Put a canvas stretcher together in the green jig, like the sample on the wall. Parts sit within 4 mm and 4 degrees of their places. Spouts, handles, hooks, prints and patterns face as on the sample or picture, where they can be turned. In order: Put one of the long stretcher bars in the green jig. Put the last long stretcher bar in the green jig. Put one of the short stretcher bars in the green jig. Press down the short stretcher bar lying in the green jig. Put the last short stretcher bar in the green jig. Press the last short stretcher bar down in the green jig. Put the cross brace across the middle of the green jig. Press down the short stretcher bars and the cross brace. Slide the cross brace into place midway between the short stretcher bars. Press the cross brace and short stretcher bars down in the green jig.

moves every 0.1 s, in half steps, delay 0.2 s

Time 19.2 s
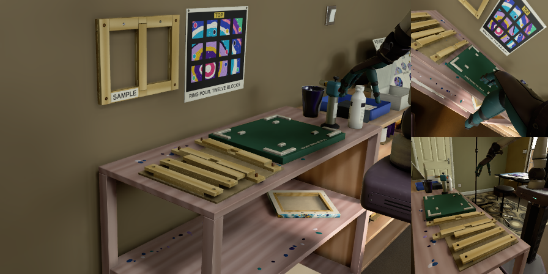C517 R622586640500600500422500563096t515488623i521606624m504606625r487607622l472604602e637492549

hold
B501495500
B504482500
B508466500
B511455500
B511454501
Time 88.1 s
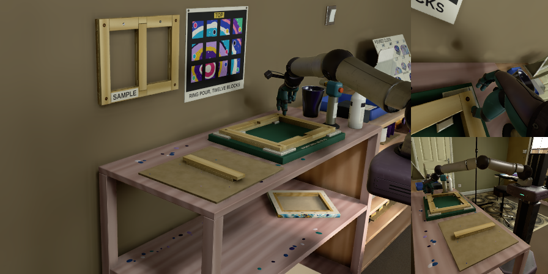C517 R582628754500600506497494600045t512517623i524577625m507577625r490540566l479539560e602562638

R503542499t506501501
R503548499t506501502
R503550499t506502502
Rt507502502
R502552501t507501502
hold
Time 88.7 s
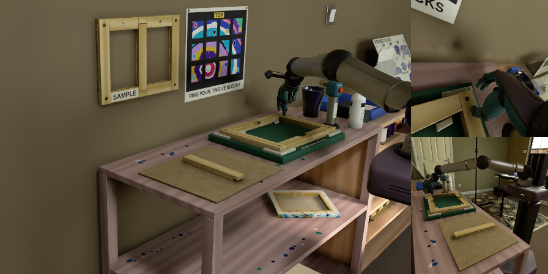C517 R582628754499600506497494600045t513517624i524577625m507577625r490540566l479539560e602562639

Rt507501501
hold
R500548500t508501501
R500522500
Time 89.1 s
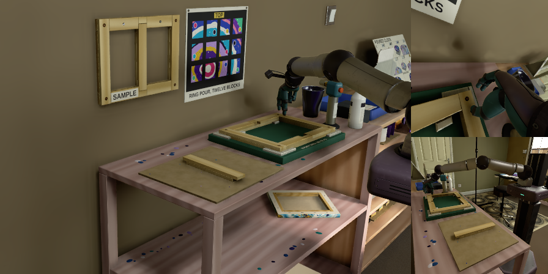C517 R583628754499600506497494600044t514517625i524577625m507577625r490540566l479539560e603562639

R500494500
R498472499
R496454498t503502500
R496446485504502500500t497501499i500499500m500499500
R492456470504506502500t495500499
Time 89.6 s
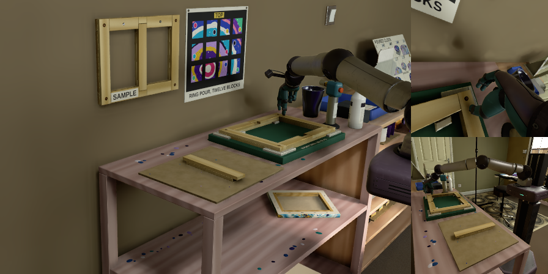C517 R582627754500600505497495600044t521518626i524577625m507577625r490540566l479539560e602559638

R476472446502508501500e448452450
R461484426500512500500
R451490404500516500500
R444492390499518502500
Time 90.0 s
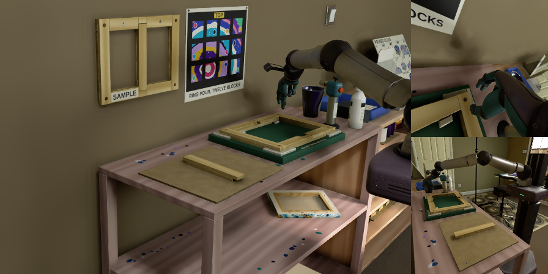C517 R580621749499600507500493600042t516518625i524576625m507576625r490540566l479539560e595551631

R440496379497518501500
R439498376497518501500
R439500376498520499500
R438500378498520499500
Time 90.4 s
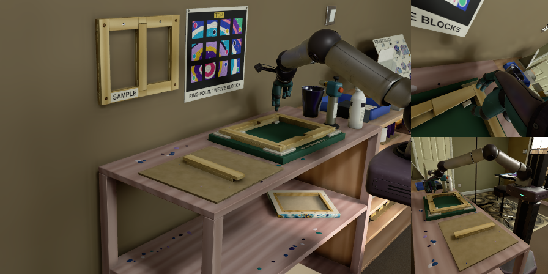C517 R571620734499600507509493599043t516518625i524576625m507576625r490540566l479539560e585544619

R438498378498520499500
R438498378497520501500
R438500378497520501500e447510389
R438500378497520501500e453516389
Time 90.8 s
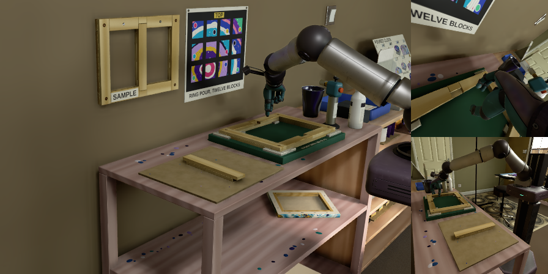C517 R560620711500600506521494598043t516518625i524576625m507576625r490540566l479539560e571541596

R438500378497520501500
R438500378497520501500
R440500379498518499500
R440500379498518499500
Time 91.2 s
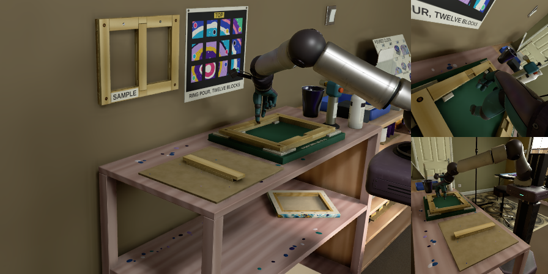C517 R549620691500600505532496595043t516518625i524576625m507576625r490540566l479539560e564543577

R440500379498520499500
R440498379497520501500
R437498380497520501500
R439500381497520501500e496524426
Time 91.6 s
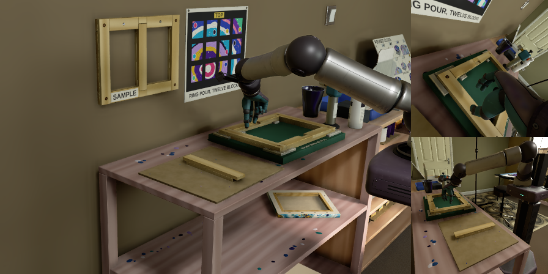C517 R540620674500600504541496591043t516518625i524576625m507576625r490540566l479539560e562545565

R440500379496520500500e498526431
R440500379496518500500
R440498379497518501500
R439500381497518501500
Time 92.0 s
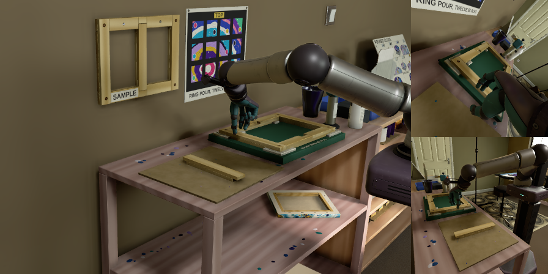C517 R528620651500600503553498585043t516518625i524576625m507576625r490540566l479539560e561549549

R440508379497520501500
R441518382496520500500
R446532390496518500500
R452538406498514499500
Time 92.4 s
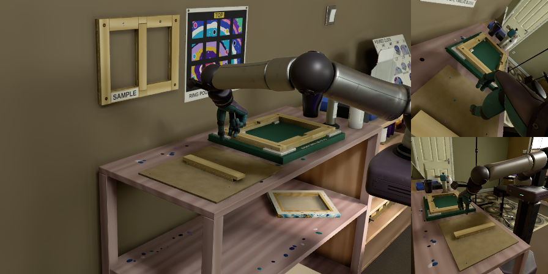C517 R517620631500600502562499579043t516518625i524576625m507576625r490540566l479539560e562552542

R466540430498510499500
R476534450497508501500
R490520474
hold
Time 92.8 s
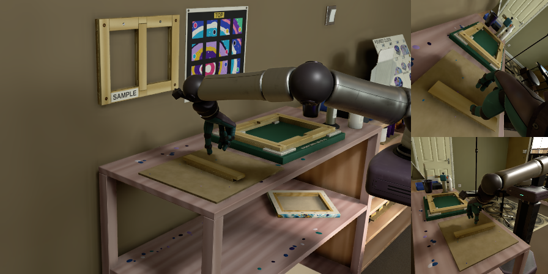C517 R509626616501600501568499574043t516518625i524576625m507576625r490540566l479539560e561558539

R502502496500500500500
hold
hold
hold
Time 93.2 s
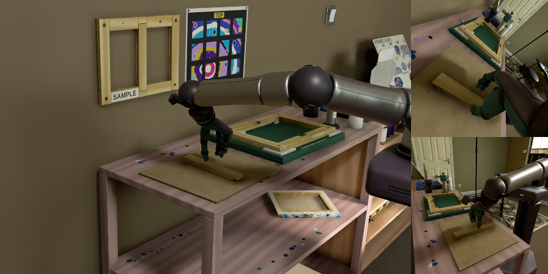C517 R508628614500600500569500572043t516518625i524576625m507576625r490540566l479539560e561558539

hold
R504498502
R505498504
hold
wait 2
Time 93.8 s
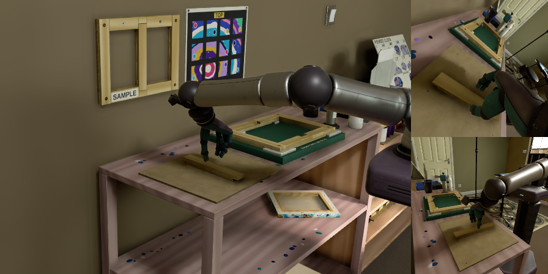C517 R508629614500600500569500573043t516518625i524576625m507576625r490540566l479539560e561558539

hold
R504516500e496516498
R504532500e495524498
R504542500e492532499
R504540502t499505499i500496500m500495500e492526503
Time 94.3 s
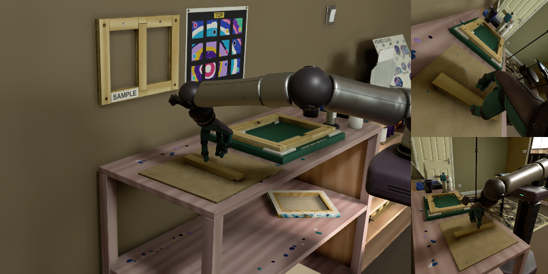C517 R508630614500600500569500573043t516518625i524576625m507576625r490540566l479539560e561559539

R504530502
R504520502t500505500i500496500m500495500
Rt500498500i500496500m500495500
Ri500496500m500495500
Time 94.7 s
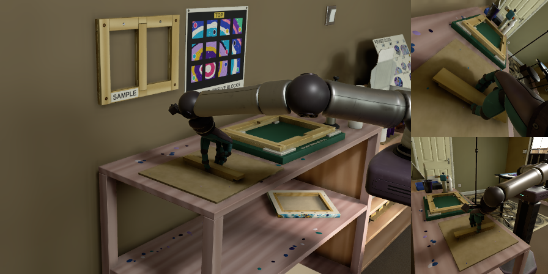C517 R508636614500600500569500573035t515522624i524572625m507571625r490540566l479539560e560563539

Ri500496500m500501500
R503500499i500496500m500502500
Ri500499500
Rt501509499i499497499m499495499r500500499l500500499
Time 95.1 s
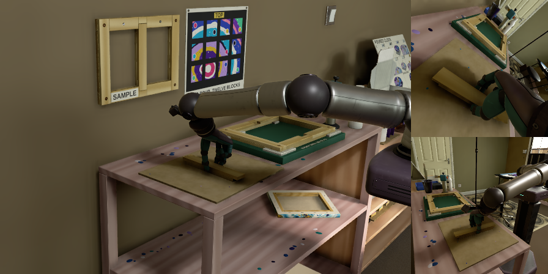C517 R509637614500600500569500573035t515519624i524568625m507569625r490540566l479539560e560563539

Rt502518497i498493498m499490497r500500497l501500497
Rt502524494i498489497m499487496
R501498498m500489496r500500497
Rt502523494i499488497m500488496r500500497l501500498
Rl500500498
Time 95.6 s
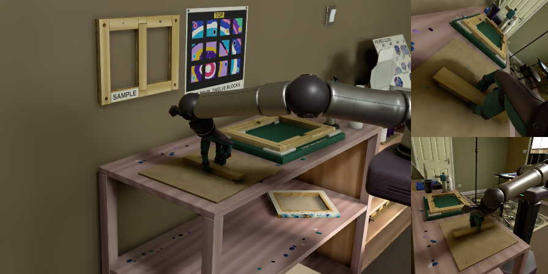C517 R509637614500600500569500573030t515522624i523568625m506568625r490540563l479539557e560563539

Rr500500497l500500498
Rr500500497l500500498
hold
Rr500501498l500501498
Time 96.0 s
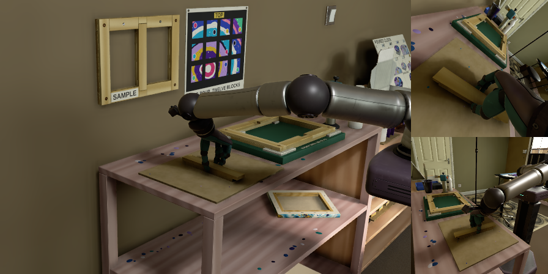C517 R508637614500600500569500573030t515522624i524567625m506567625r490540560l479539555e560564539

R504486500
R504462500
R508438506r500501499l500501499
R514420517
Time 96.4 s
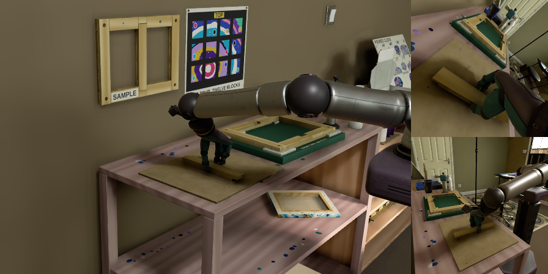C517 R508635614500600500569500573030t515522624i524567625m506567625r490541558l479540552e560562539

R529420537
R544432559t501523494r499501499l500501499
R562452582e504468521
R573472601e500476529
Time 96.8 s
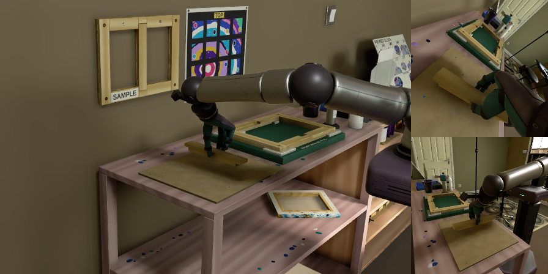C517 R511624617500600500569500573030t515522624i524567625m506567625r490541557l478541552e561557539

R582486611e496482538
R587494615e495484546
R588498616e494488552
R588498616e494490558
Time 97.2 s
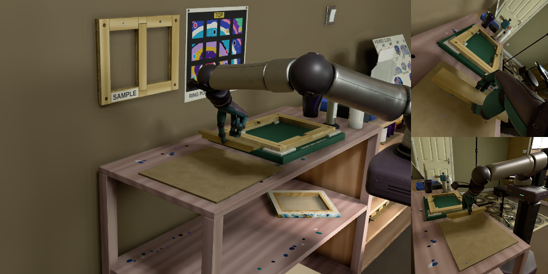C517 R522620633500600500569500573030t514522624i524567625m506567625r490542556l478542551e562552544

R588498618
R586498617
R586498617
R588498616500502500500
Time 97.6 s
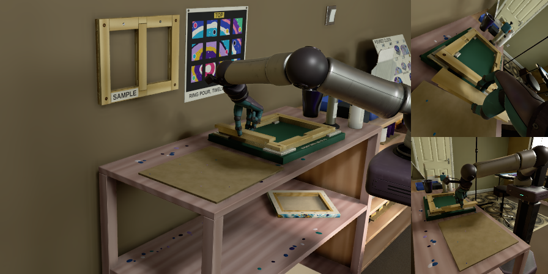C517 R538620655500600500569500573030t514522624i524567625m506567625r490542556l478542551e561549556

R588498616
R588498618e504506589
R588502618e508508595
R588508618e512512595
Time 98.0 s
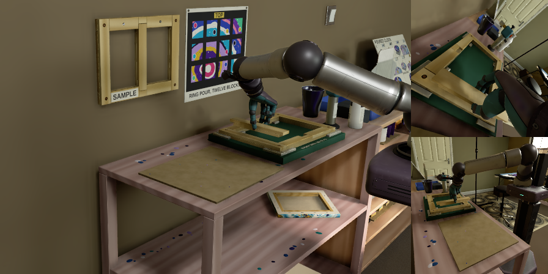C517 R550620672500600499569500572030t514522624i524567625m506567625r490542556l478542551e561548566

R582516611
R576524600
R561528580t503524493r500501500
R546526558
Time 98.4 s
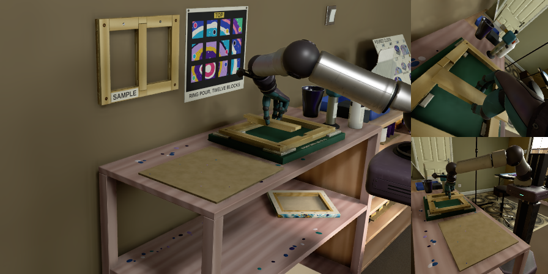C517 R565622693500600499569500572030t514522624i524567625m506567625r490542556l478542551e563550586

R528520536
hold
hold
R504498500502500501500
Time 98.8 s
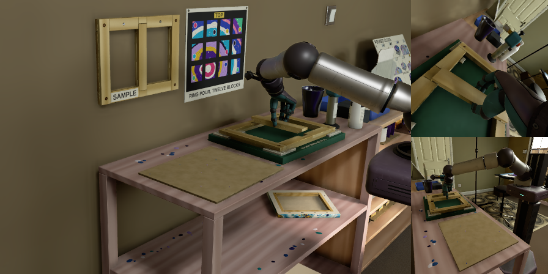C517 R571626701500600500569500572030t515522624i524567625m506567625r490543556l478542551e565552594

hold
R503498499
R503500499503500499500
R503506499515500487500
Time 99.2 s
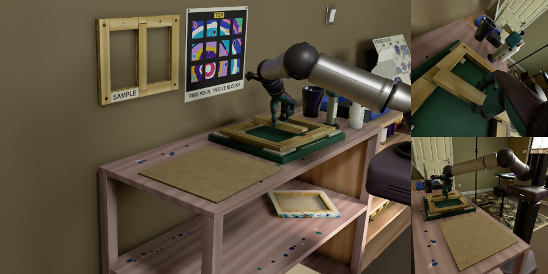C517 R571626701500600500569500572030t515522624i524567625m506568625r490543556l478542551e565552594

R503512499528500477500
R499520497531500474500
R498520495528500477500
R493516490517500486500
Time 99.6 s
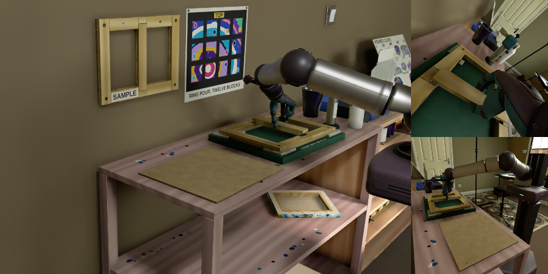C517 R572628702510599511569485571030t515522624i524567625m506568625r490543556l478542551e561559588

R490510487
R488506488500500500500
R487504490493500506500t501522494m499487495
R490504493485500513500
